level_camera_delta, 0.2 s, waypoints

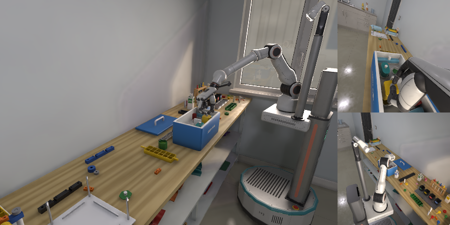R 265 508 1322, 6 97 -22, -91 -4 -41, 0, tips 24 52 155, 26 79 157, 9 64 89, -15 61 80, -32 60 72. Base. Camera 666, 1 35 94, 100 -2 0

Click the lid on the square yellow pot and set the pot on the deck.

R502500505t502509495i502491495m500499500r500500500l501500500 B500500500
